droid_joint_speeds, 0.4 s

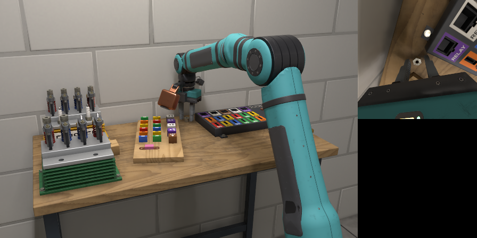R joints 7 22 85 0 74 -127, 858 -95 19, -1 0 -100, -86 -51 0, 36. Base. Camera -335 613 531, 82 -46 -35, -49 -87 0

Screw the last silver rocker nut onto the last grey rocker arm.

[0.00, 0.00, 0.00, 0.00, 0.00, 0.00, 0.67, 0.000, 0.000, 0.000]
